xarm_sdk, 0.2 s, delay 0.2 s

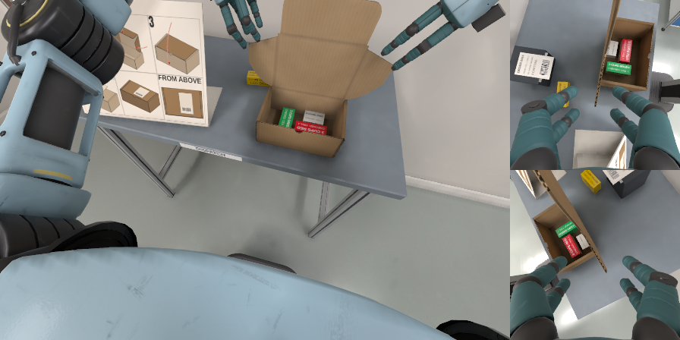R 604 -180 1056, 11 43 -90, 86 -50 -14, 75, tips 19 -46 131, 19 46 131, -19 46 131, -19 -46 131. L 627 157 1044, 7 -46 -89, -99 -15 0, 46, tips 19 31 131, 19 -31 131, -19 -31 131, -19 31 131. Base. Head 14 60. Camera 120 16 1284, 48 12 -87, 25 -97 0
right.set_servo_cartesian([604.3, -179.8, 1056.4, -171.2, -25.0, 56.0])
right.set_gripper_position(573)
right.move_thumb(18.6, -46.0, 131.0)
right.move_index(18.6, 45.6, 131.3)
right.move_middle(-18.6, 45.6, 131.1)
right.move_ring(-18.6, -45.7, 131.3)
left.set_servo_cartesian([626.8, 157.3, 1043.8, -179.7, -27.7, -81.6])
left.set_gripper_position(349)
left.move_thumb(18.7, 31.0, 131.0)
left.move_index(18.6, -31.0, 131.0)
left.move_middle(-18.6, -30.8, 130.6)
left.move_ring(-18.6, 30.9, 130.9)
base.move(0.0, 0.0, 0.0)
head.move(14.4, 59.9)

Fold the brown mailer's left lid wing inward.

right.set_servo_cartesian([618.4, -188.8, 1042.4, -180.1, -28.0, 78.6])
right.move_thumb(18.6, -46.5, 131.0)
right.move_index(18.6, 46.5, 131.3)
right.move_middle(-18.6, 46.1, 131.1)
left.set_servo_cartesian([626.6, 157.4, 1043.8, -179.8, -27.8, -81.6])
left.set_gripper_position(352)
left.move_thumb(18.7, 31.2, 131.0)
left.move_index(18.6, -31.4, 131.1)
left.move_middle(-18.6, -30.9, 130.8)
left.move_ring(-18.6, 30.9, 131.0)
base.move(-0.1, -0.2, 0.0)
